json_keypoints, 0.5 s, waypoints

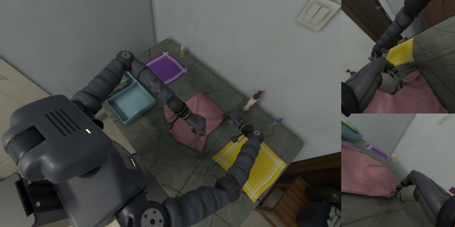R 682 -110 26, 9 50 -86, 33 80 50, 0, tips 13 42 125, 17 52 126, 6 45 62, -10 43 56, -22 41 51. L 462 -89 93, 5 -24 -97, -38 89 -24, 2, tips 16 -35 122, 17 -59 123, 6 -44 73, -10 -41 65, -21 -39 59. Base. Camera 189 -203 876, 27 34 -90, 76 -65 -2
{"right": {"points": [671.3, -170.2, 129.7, 678.7, -118.2, 21.3, 685.3, -102.1, 31.3], "thumb": [13.4, 41.6, 124.6], "index": [16.8, 52.4, 125.8], "middle": [6.4, 45.2, 62.4], "ring": [-10.0, 43.4, 55.7], "little": [-21.8, 41.5, 50.8]}, "left": {"points": [456.2, -60.1, 209.1, 457.7, -78.9, 90.1, 466.0, -98.5, 95.3], "thumb": [15.8, -34.5, 122.0], "index": [16.5, -59.1, 123.0], "middle": [6.3, -43.7, 73.1], "ring": [-9.9, -40.6, 65.2], "little": [-21.0, -39.3, 58.9]}, "base": [0.0, 0.0, 0.000]}

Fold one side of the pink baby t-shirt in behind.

{"right": {"points": [671.3, -170.0, 129.7, 678.7, -118.0, 21.3, 685.3, -102.0, 31.3], "thumb": [21.2, 84.2, 98.0], "index": [25.9, 9.0, 96.8], "middle": [6.5, 44.7, 62.8], "ring": [-10.4, 43.0, 55.7], "little": [-21.1, 40.7, 51.6]}, "left": {"points": [427.7, -64.4, 177.1, 435.7, -95.1, 60.4, 445.1, -120.9, 71.7], "thumb": [15.4, -28.5, 124.6], "index": [14.7, -64.3, 125.5], "middle": [6.3, -43.6, 74.8], "ring": [-9.9, -40.4, 65.9], "little": [-21.4, -39.0, 59.6]}, "base": [0.2, 0.0, 0.000]}
